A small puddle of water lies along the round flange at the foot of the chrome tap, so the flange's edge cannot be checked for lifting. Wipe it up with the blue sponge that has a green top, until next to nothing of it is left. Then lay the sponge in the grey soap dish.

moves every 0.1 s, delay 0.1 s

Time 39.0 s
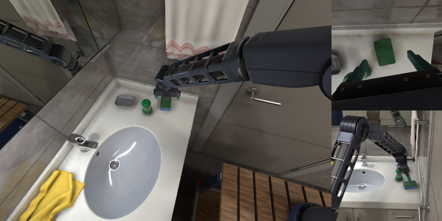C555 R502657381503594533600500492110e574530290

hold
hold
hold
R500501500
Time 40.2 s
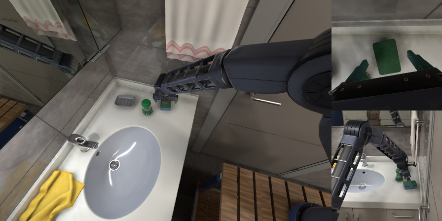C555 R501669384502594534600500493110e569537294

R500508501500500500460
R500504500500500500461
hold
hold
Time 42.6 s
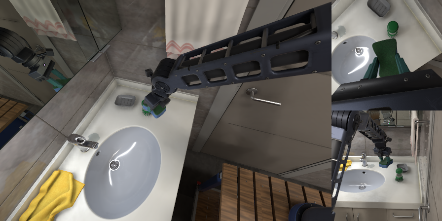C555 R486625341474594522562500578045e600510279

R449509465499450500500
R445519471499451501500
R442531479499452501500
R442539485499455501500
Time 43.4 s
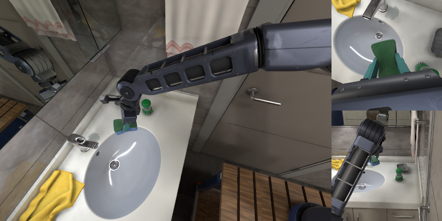C555 R453638325468594489468500595045e586535309

R450554504500469501500
R454552505500471500500
R462544504500477500500
R471533504500483500500
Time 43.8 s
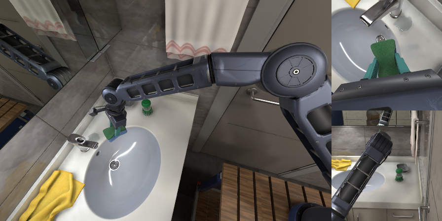C555 R438654326474594479437500578045e570559319

R482520502500490501500
hold
R497504500
hold
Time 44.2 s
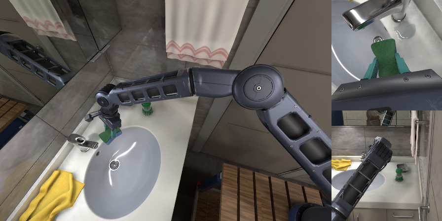C555 R430663327477594475426500567045e562572320

hold
R494513499
R489525499
R483532501
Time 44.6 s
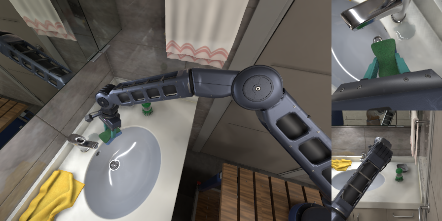C555 R430663327477594475426500567045e562573320

R481529505
R477519510
R473510515
R469504519
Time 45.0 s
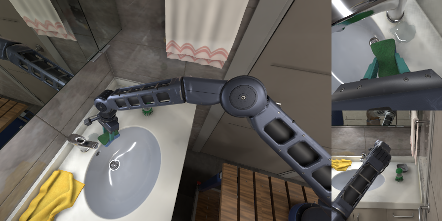C555 R424672328477594474426500567045e556582319

R467503520
R467502520
R469502517
R483502504
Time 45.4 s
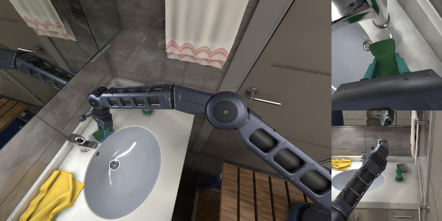C555 R415673334477594474426500567045e546594314

R500502489
R514501477
R517501472
R506501482
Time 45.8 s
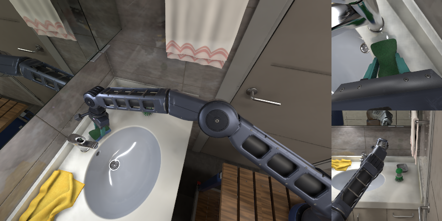C555 R412673333477594475426500567045e544596312

R490501496
R476501510
R470501513
R480502505
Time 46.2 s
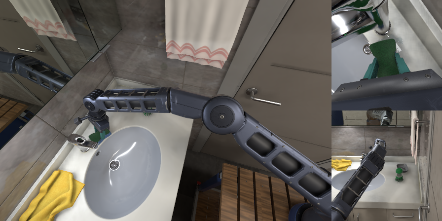C555 R412673330477594475426500567045e544595311

R493502493
R505501483
R509501479
R503501487
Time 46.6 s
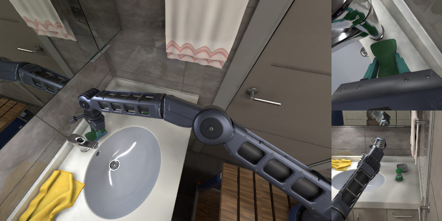C555 R407673330477594475426500567045e539600307

R495501499
R486501509
R484501514
R492502518
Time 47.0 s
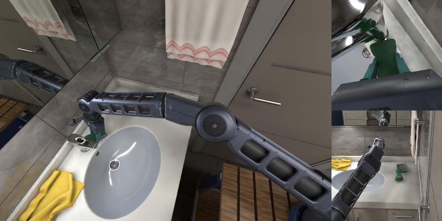C555 R407673328477594475426500567045e539599307

R502501519
R512501521
R516500522
R517493521
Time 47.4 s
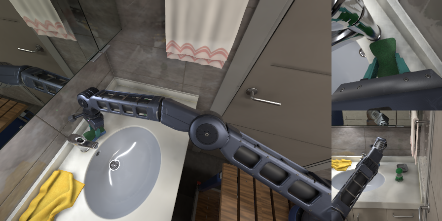C555 R406673333477594474426500567045e536605305

R518484521
R519470522
R521461523
R516466518
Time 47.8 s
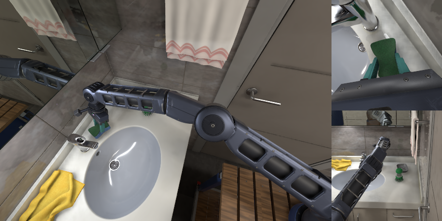C555 R411670340477594475426500567045e541600310

R510479511
hold
hold
hold
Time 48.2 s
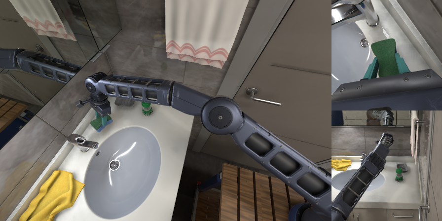C555 R415661344477594475426500567045e545595312

hold
R506500513500507500500e509496510
R513499527500516500500e519489517
R523499547500527500500
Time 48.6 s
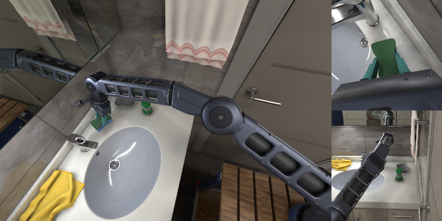C555 R415661345477594475427500568045e545595313

R529498559500536500500
R533497567500541500500
R535497572500544500500
R535498572500544500500
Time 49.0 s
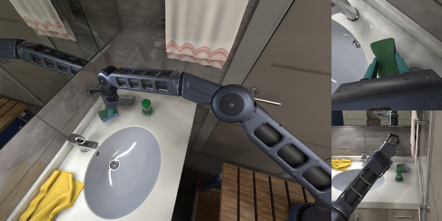C555 R423661360470594484452500588045e554588320

R535498570500542500500
R529498558500535500500
R523499546500527500500
R514498528500517500500
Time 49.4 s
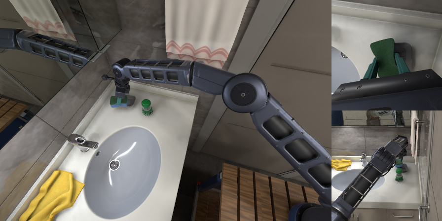C555 R434660382466594498495500600045e562581325

hold
hold
hold
hold
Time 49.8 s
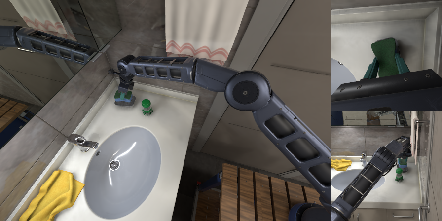C555 R437660389466594503510500600045e563580325

R500500500
R500502500
R500509500
R500518500
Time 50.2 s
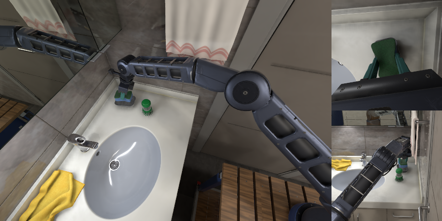C555 R437660389466594503510500599045e563580325

R500524500
R500525499500500500537
R500518499
hold
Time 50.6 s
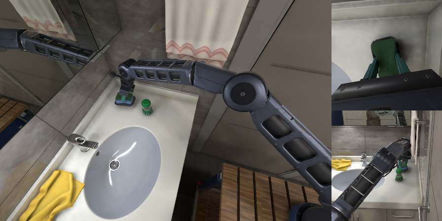C555 R437666389466594503510500599045e563582326

R500504500
hold
hold
hold
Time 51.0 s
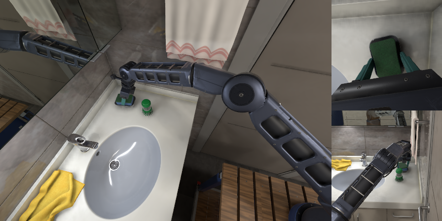C555 R437669389466594503510500599082e563583326

hold
hold
hold
R501490500
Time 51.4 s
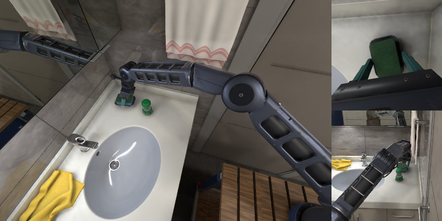C555 R437669389466594503510500599082e563583326

R503479499
R510466495
R518459490
R528458484e533447498
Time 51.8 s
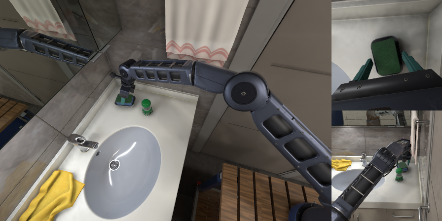C555 R438664388466594503510500599082e564580326

R535463479e539443497
R535470478500500500500e538447496
R531477481e532457495
R521485487
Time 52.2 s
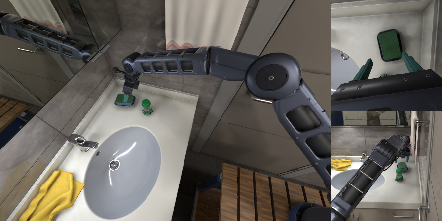C555 R447652383466594504510500599082e574564325

hold
hold
hold
hold
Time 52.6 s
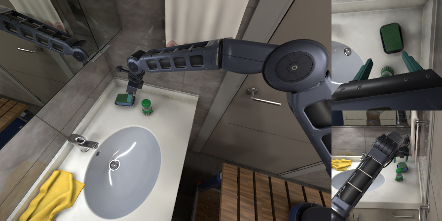C555 R452649380466594504510500599082e579557324

hold
hold
hold
hold
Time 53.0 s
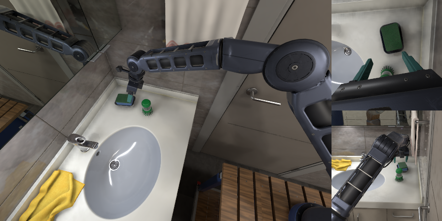C555 R452649380466594503510500599082e579557324

hold
hold
hold
hold
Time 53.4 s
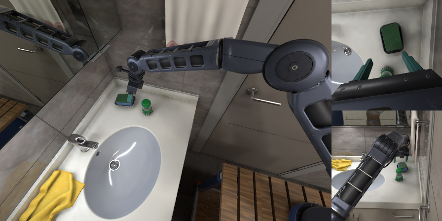C555 R452649380466594503510500599082e579557324

hold
hold
hold
hold
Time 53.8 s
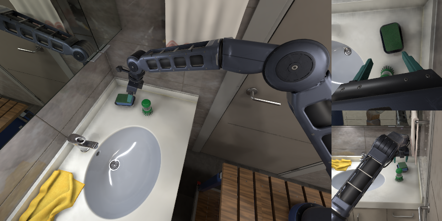C555 R452649380466594503510500599082e579557324

hold
hold
hold
hold
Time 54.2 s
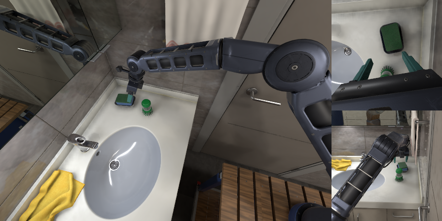C555 R452649380466594503510500599082e579557324

done
